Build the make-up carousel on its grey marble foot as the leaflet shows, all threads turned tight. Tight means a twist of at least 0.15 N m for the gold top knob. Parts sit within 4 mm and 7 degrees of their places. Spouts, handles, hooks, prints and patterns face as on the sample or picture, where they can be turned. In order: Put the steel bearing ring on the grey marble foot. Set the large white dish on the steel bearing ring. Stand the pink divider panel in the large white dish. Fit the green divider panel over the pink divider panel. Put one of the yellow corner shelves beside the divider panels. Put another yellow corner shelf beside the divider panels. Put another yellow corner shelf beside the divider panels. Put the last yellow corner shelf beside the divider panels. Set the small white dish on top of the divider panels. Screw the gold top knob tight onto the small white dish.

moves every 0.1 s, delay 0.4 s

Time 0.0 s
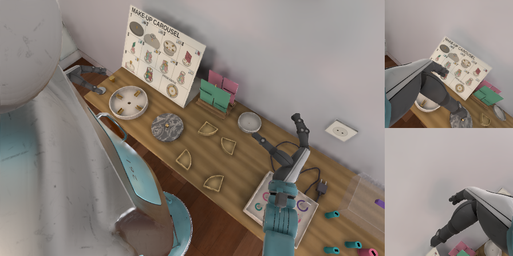C562 R555620314459485590591490540096t515488623i521606624m504606625e527622196 L419654380589545505515481403096t515512623i521394624m504394625e374570388

hold
B500499504
B498496515
B496493529
B495489542
B494486553
B493484562
B493482569
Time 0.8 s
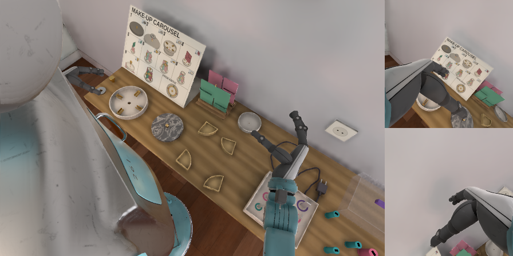C562 R554621318455485588589490544096t515488623i521606624m504606625e531622198 L415654377589545509519481404096t515512623i521394624m504394625e369570383

B493481572
B492481572
B492482569
B493484563
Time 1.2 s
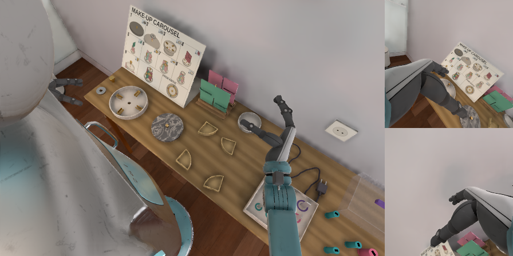C562 R545620329440485578580490560096t515488623i521606624m504606625e545622208 L398654362586545525536481409096t515512623i521394624m504394625e352570360

B495486555
B496489544
B497492531
B498496517
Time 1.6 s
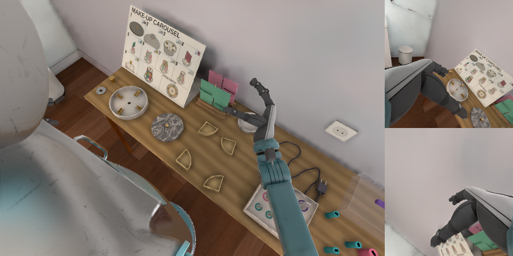C562 R533620341424485564565490575096t515488623i521606624m504606625e558622222 L382653341579545542555481419096t515512623i521394624m504394625e337570330

hold
hold
hold
hold
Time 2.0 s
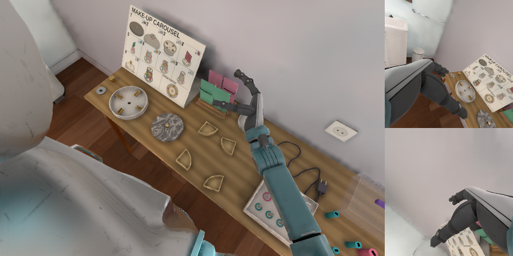C562 R526620346418485556557490581096t515488623i521606624m504606625e563622230 L376653331574545550563481425096t515512623i521394624m504394625e333570314

hold
hold
hold
hold
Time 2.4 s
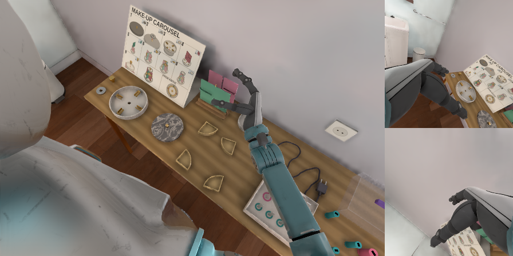C562 R526620346418485556557490581096t515488623i521606624m504606625e563622230 L376654331574545550563481425096t515512623i521394624m504394625e333570315

R502500501500501498500
R507500505499502494500
R515499511499505488500
R524498517498508482500e510490508
R533496521497510476500e514485510
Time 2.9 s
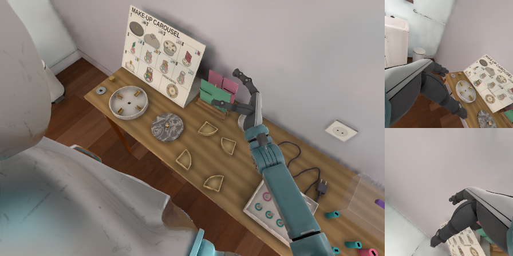C562 R526620346418485556557490581096t515488623i521606624m504606625e563622230 L376654331574545550563481425096t515512623i521394624m504394625e333570315

R541494522495510470500
R548491521494511466500
R554486519492511463500e516477510
R557482514491510462500e516475510
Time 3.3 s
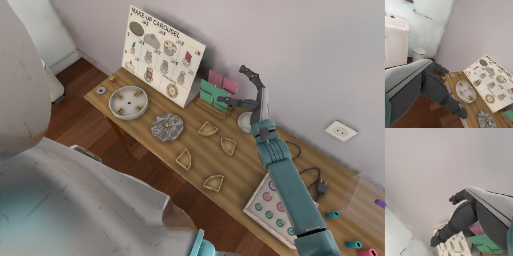C562 R534621351422503563561479576096t515488623i521606624m504606625e567618233 L376654331574545550563481425096t515512623i521394624m504394625e333570315

R557478508489507462500e516473508
R556475501488505463500e515473506
R552472495488503466500e513474504
R546471490488502470500e511475502
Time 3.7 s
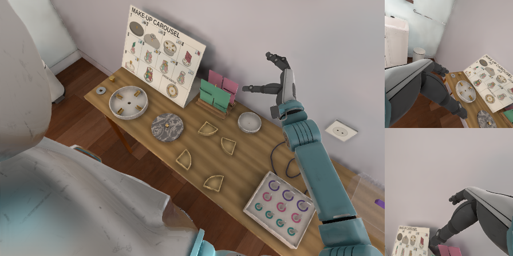C562 R556617360445545571556456570096t515488623i521606624m504606625e575607238 L376654331574545550563481425096t515512623i521394624m504394625e333570314

R540472487488500473500e509477501
R532476486490499478500e507481500
R524480487492498483500e506484499
R517485490494498488500e504488499
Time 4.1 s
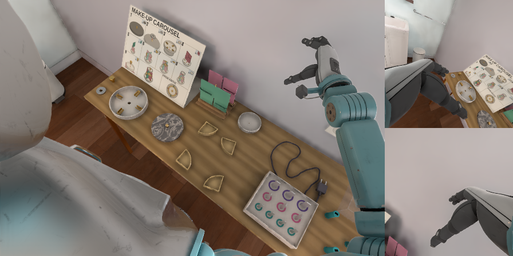C562 R581608360482575563534445576096t515488623i521606624m504606625e580596240 L376654331574545550563481425096t515512623i521394624m504394625e333570315

R510491494496499493500e502494500
R504496497
hold
hold
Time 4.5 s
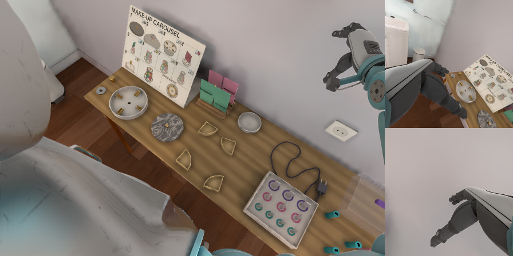C562 R594598354505586551517448584096t515488623i521606624m504606625e583589239 L376654331574545550563481425096t515512623i521394624m504394625e333570315

hold
R500501500 L500501500
R500505500e499506501 L500504500e500504500
R500510500e499513502 L500509500e500509500
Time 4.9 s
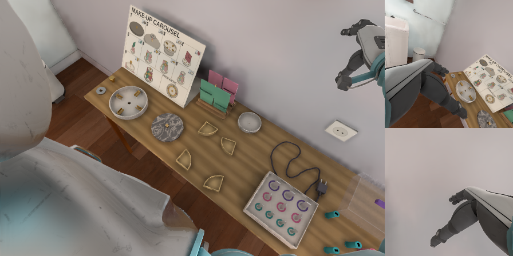C562 R596597352508587550514450585096t515488623i521606624m504606625e583589239 L376654331574545550563481425096t515512623i521394624m504394625e333570315

R500515501e499518502 L500514500e500514500
R500518501e500521502 L500518501e500518500
R500523501e500525501 L500523500e500522500
R499527500e499528501 L500527500e500526499
R500525500e499526501 L500525500e500525499
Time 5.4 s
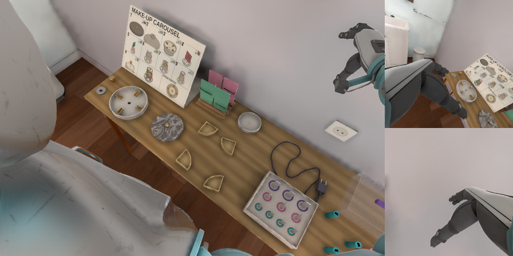C562 R596601352508587549514450585096t515488623i521606624m504606625e583593239 L376657331574545550563481425096t515512623i521394624m504394625e333574314

R500522500e500522501 L500522500e500521500
R500519500e501520501 L500519500e501519502
R500519500e501521501 L500519500e501520502
R500519500e501521501 L500519500e501520502
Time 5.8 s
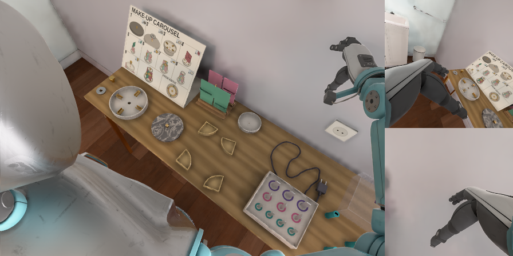C562 R596612353508587549514450585096t515488623i521606624m504606625e583604240 L376668331574545550563481425096t515512623i521394624m504394625e333585314

R500521500e501522501 L500521500e501521502
R500522500499500500500e501523501 L500522500e501522502
R500522500e501523502 L500521500e501521503
R500521501e501523501 L500521500e501521503
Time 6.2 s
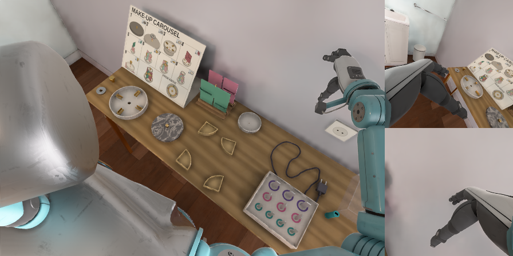C562 R596620353508587550514450585096t515488623i521606624m504606625e583613240 L376676331574545550563481425096t515512623i521394624m504394625e333593315

R500522500e501523500 L500522500e501522502
R500521500e501522500 L500521500e501521503
R500521500e501522500 L500520500e501521503
R500519500e502521500 L500519500e501520503
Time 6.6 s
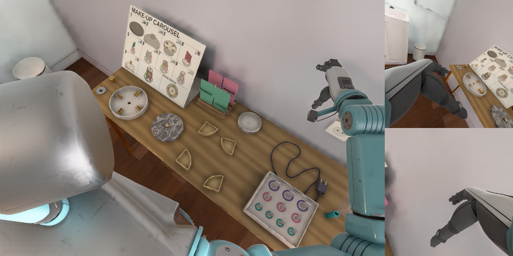C562 R596628353508587549514451586096t515488623i521606624m504606625e583621240 L376684331574545550563481425096t515512623i521394624m504394625e333600315

R500521500e502522500 L500521500e501521503
R500522500e502523500 L500522500e501522503
R500522500e502523500 L500522499e502522503
R501521500e502522500 L501521500e502522504
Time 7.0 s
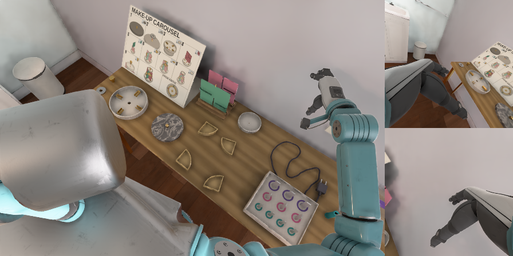C562 R596638353508587549514451586096t515488623i521606624m504606625e584633240 L376695331574545550563481425096t515512623i521394624m504394625e334612317

R500521500e502523500 L500522500e502522504
R500521500e502523500 L500521500e502522504
R500518500e502522500 L500518500e502520506
R500513500e503519501 L500513500e503516507
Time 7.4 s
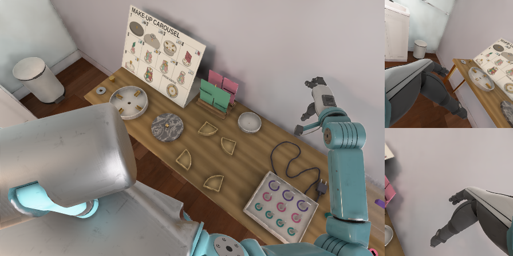C562 R596648353508587549514450586096t515488623i521606624m504606625e585642241 L376704331574545550563481425096t515512623i521394624m504394625e334622318

R499507500e502513501 L500508500e502510505
R500502499501500500500e500506500
R500500499
hold
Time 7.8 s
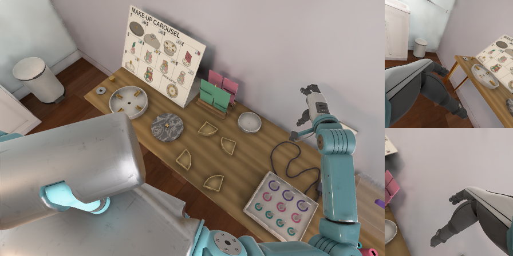C562 R596655353508587549514451586096t515488623i521606624m504606625e586651241 L376712331574545550563481425096t515512623i521394624m504394625e335630320

L500502500
hold
hold
Li499500500m500507500
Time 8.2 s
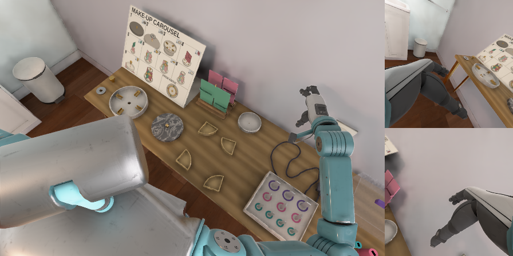C562 R596655352508586550514450585096t515488623i521606624m504606625e586653241 L376712331574545550563481425096t515512623i521394624m504394625e335631320

Li497500500m500533494
Li495500500m501555473
L500500500i495500500m502551457
Lm501529460
hold
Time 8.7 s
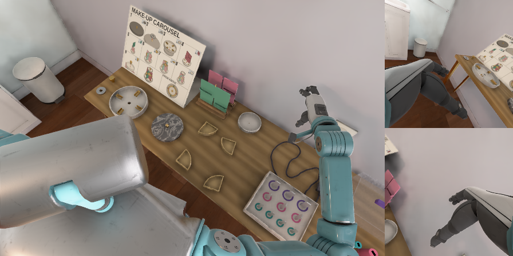C562 R596656352508586550514450585096t515488623i521606624m504606625e586653241 L376712331574545550563481425096t515512623i521394624m504398625e335632320

hold
Lm501500494
hold
hold
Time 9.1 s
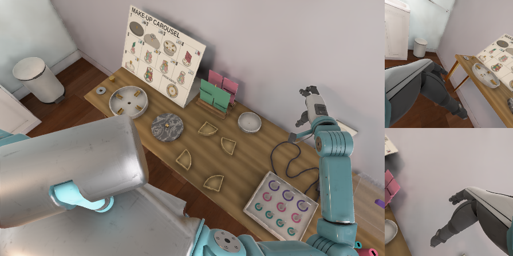C562 R596656352508586550514450585096t515488623i521606624m504606625e586653241 L376712331574545550563481425072t515512623i516395624m505455586e335631320

L503501501500500499500
L508504504500500496500
L514507507500500493500
L520509511501501490500
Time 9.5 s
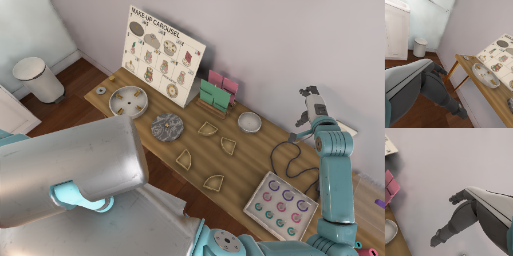C562 R596656352508586550514450585096t515488623i521606624m504606625e586653241 L376712331574545550563481425072t515512623i515395624m506456575e335631320

L527509516501501488500
L533509521501502485500
L539508525501502483500e499521487
R500500500 L542506531502503482500e500525484
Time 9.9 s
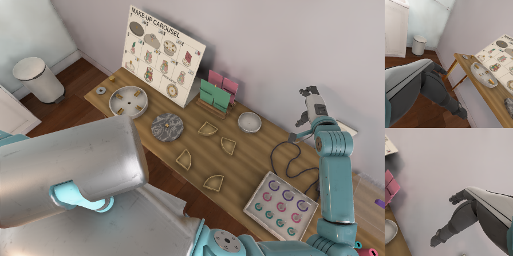C562 R596656352508586550514450585096t515488623i521606624m504606625e586653241 L380714333577539550561477424072t515512623i515395624m507456574e335635319

L543501536503503482500e502527485
L545496541503504482500e505530486
L544490546504504483500e507531485
L539484550505504484500e509532485
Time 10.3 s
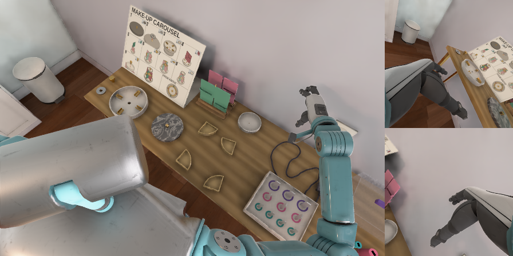C562 R596656352508586550514450585096t515488623i521606624m504606625e586653241 L396717343585519549552465422072t515512623i515395624m507456574e335644313

L533479554505504486500e512533486
L525475556504503489500e514532487
L514472558503501492500e517532487
L503472556503499494500e519532487
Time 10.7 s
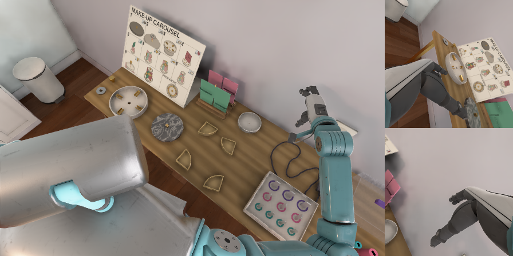C562 R596656352508586550514450585096t515488623i521606624m504606625e586653241 L415713361589493544538458417072t515512623i515395624m507456574e338658307

L493474553502498499500e520529489
L486478546502499508500e518524491
L482484536504501520500e514516494
L481493525507504534500e507508498
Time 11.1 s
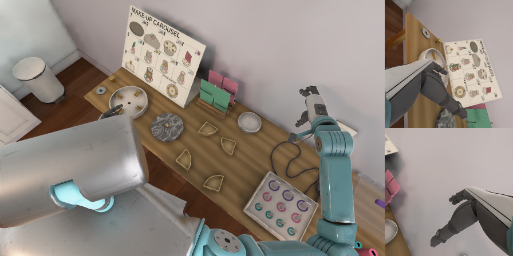C562 R596656352508586550514450585096t515488623i521606624m504606625e586653241 L424702385588477540528458414072t515512623i515395624m507456574e345672302

L479500517509506546500e500500502
L474506513510505553500
L469506511510505555500
L464503511509504553500
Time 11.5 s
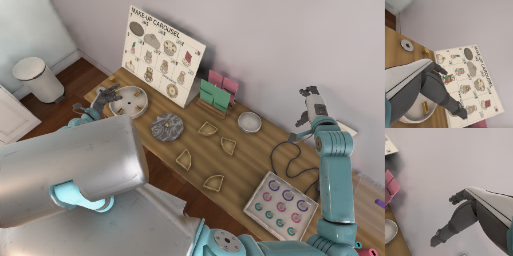C562 R596656352508586550514450585096t515488623i521606624m504606625e586653241 L418694402592491539534469411072t515512623i515395624m507456574e350678300

L461497512509502550500
L460491513509500546500
L460486512508498541500e494489507
L462483511506497536500e495490507
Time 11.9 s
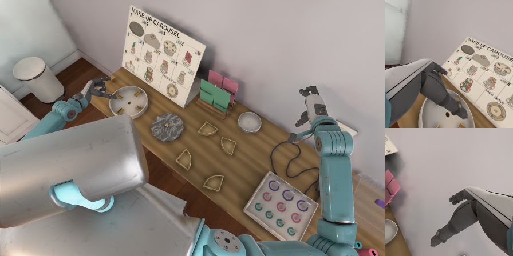C562 R596656352508586550514450585096t515488623i521606624m504606625e586653241 L406698408577554535535511407072t515512623i515395624m507456574e346673303

L467481509505496531500e496491506
L473481507505496525500e496492505
L479483505504497518500e497494504
L485488504503498513500
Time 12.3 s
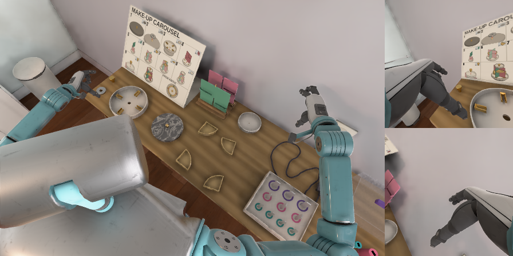C562 R596656352508586550514450585096t515488623i521606624m504606625e586653241 L387695413529585544518540410072t515512623i515395624m507456574e343668306

L492493502502498507500
L497497501501499503500
hold
hold
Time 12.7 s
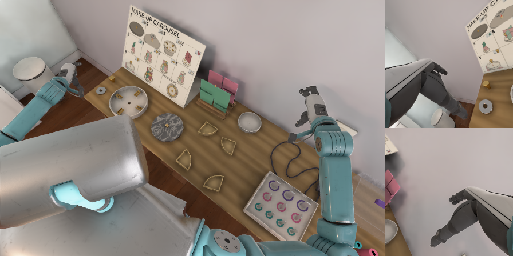C562 R596656352508587550514450585096t515488623i521606624m504606625e586653241 L374688416498587550507550414072t515512623i515395624m507456574e342665308

hold
hold
hold
hold
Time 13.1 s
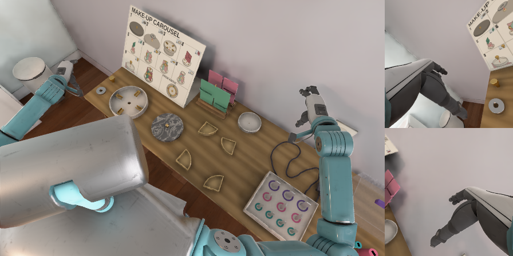C562 R596656352508586550514450585096t515488623i521606624m504606625e586653241 L373686417493586551506552414072t515512623i515395624m507456574e342665308

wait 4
L505516506492500499500t500495502i500511502
L509531512485500498500t500489501i500516500
L510536516482500497500t500488501i500516497
L510537515482500497500t500488500i500511490
L509536515482500498500i500505492
L509537515482500498500i500502495
L510537515482500497500t500500497
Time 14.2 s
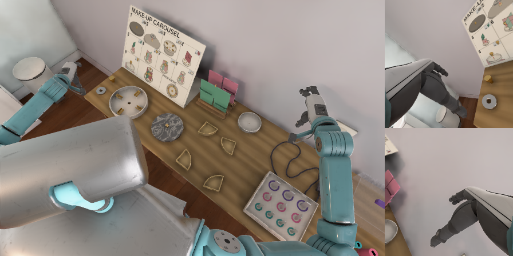C562 R596656352508587550514450585096t515488623i521606624m504606625e586653241 L375695420495592539507539408059t515507624i515408625m507456574e343661317

L511534514484500497500t500498496
L508520509490500498500t500495492
L503507503t500496492
Lt500496498i500502500
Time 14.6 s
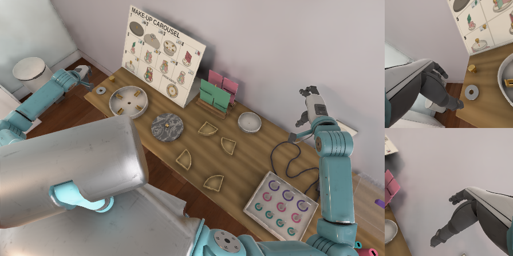C562 R596656352508587550514450585096t515488623i521606624m504606625e586653241 L379712425498599512508512401045t515496624i515416616m507456574e352664331

Lt500494502i500507499m500500498
L500501501t500500498i500499500m499500500
L500510500
L501519500500501501500
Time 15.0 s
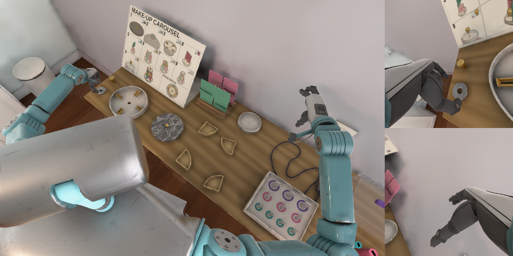C562 R596656353508587550514450585096t515488623i521606624m504606625e586653241 L382719428500600500508500400040t516491618i515416616m507456574e358666335

L500521500t499501499i500499500m500500501
L500516500
L500513500
L500512500
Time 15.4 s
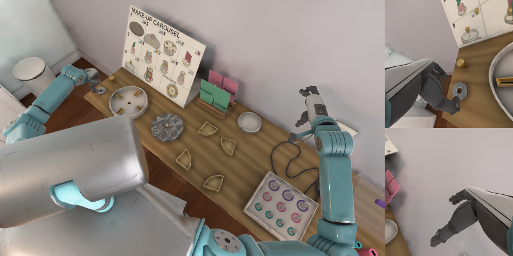C562 R596656352508586550514450585096t515488623i521606624m504606625e586653241 L382722428500600500508500400038t516490615i515416616m506456574e359668335

L500509500
L500506500t500498496i500502496
L500506500t500497500i500503500m500500499
L500507500t500494499i500506499m500500497
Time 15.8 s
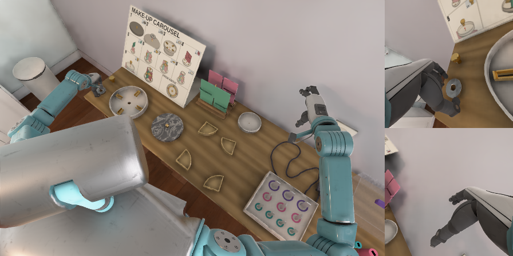C562 R596656352508586550514450585096t515488623i521606624m504606625e586653241 L382729428500600500508500400039t515490615i515416616m506456574e361670335

L500507500t501494499i501506499
L499509499m500500497
Lm500500497
Lt501496500m500500497
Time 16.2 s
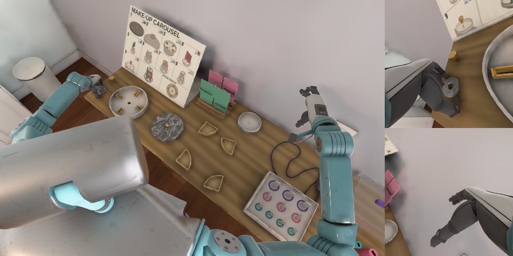C562 R596656352508586550514450585096t515488623i521606624m504606625e586653241 L382730428500600500508500400037t515489613i515419614m506456574e362671335

Li500501499m500500497
hold
Lt501497499i500502499m501500497
hold
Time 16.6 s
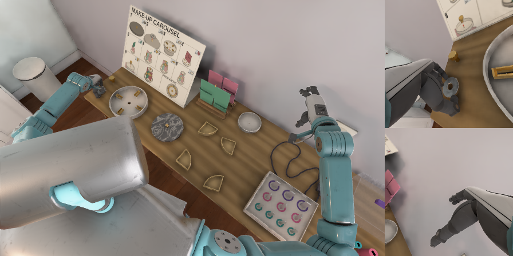C562 R596656352508586550514450585096t515488623i521606624m504606625e586653241 L382731428500600501508501400031t515485611i516423612m506456569e362671335

L500505499t500497499i500502499m500500497
L500501499m500500497
L500496499
L500491499m500499498
L500489500
L500493500
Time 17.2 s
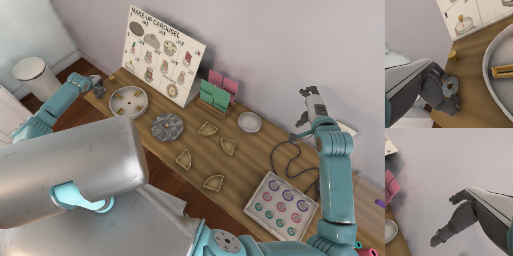C562 R596656352508586550514450585096t515488623i521606624m504606625e586653241 L382731428499600500507500400030t515484610i516423611m506456565e362671335

hold
L500499500
hold
L501498497502499500500
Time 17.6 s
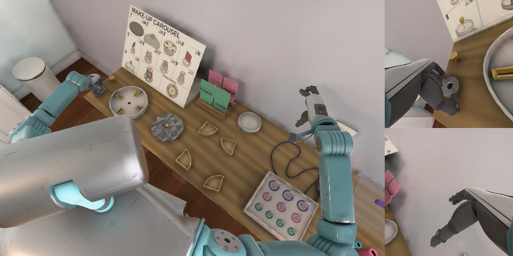C562 R596656352508586550514450585096t515488623i521606624m504606625e586653241 L382728428499600500508500400030t515484610i516423611m506455563e361670335

L510488483507499500500
L520477466513500501500
L525471457516500501500
L527470456517500500500
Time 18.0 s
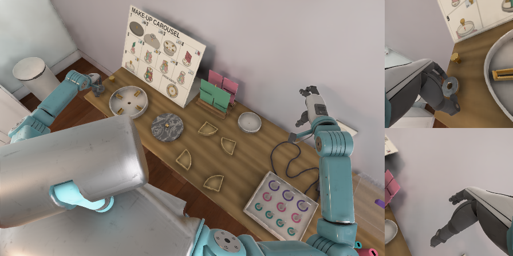C562 R596656352508586550514450585096t515488623i521606624m504606625e586653241 L382727427499600501508501400030t515484610i516423611m506455563e360670334

L529471457516500500500
L530473457515500500500
L532477459513500499500
L535480460511500499500e509519477
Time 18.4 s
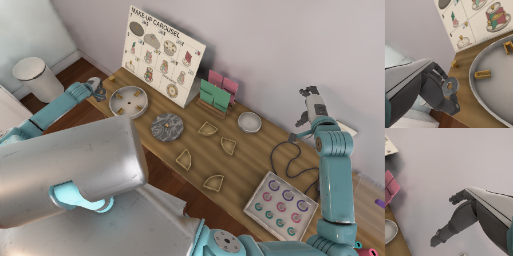C562 R596656352508586550514450585096t515488623i521606624m504606625e586653241 L392716412498597523508523403030t515484610i516423611m506455563e349670319

L540486463508500498500e516522484
L543491466504500497500e524526490
L547498471500500497500e532530496
L550503475496501497500e540531502
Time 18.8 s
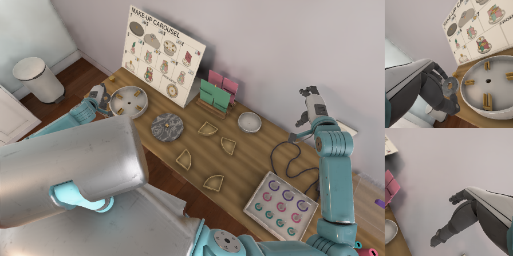C562 R596656352508586550514450585096t515488623i521606624m504606625e586653241 L405705395499591542508541409030t515484610i516423611m506455563e350676307

L551508480492501498500e547529508
L552512485489500499500e553526511
L553514489487500500500e558521514
L554516491486500501500e559516515
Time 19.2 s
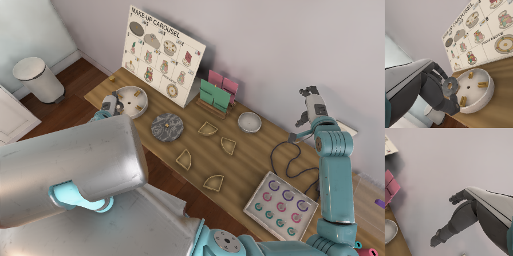C562 R596656352508587550514450585096t515488623i521606624m504606625e586653241 L425704382503590543510543410030t515484610i516423611m506455563e363688305

L554518493485500502500e560510515
L553519495484500502500e559504514
L553518496484500502500e557499513
L549517496485500502500e552495511
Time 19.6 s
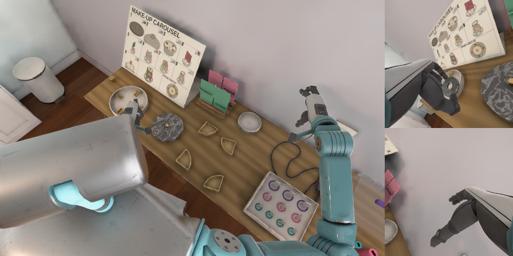C562 R596656352508587550514450585096t515488623i521606624m504606625e586653241 L448710376503596526511526404030t515484610i516423611m506455563e387698310

L531511497490500501500
L511503499
L500500500
hold
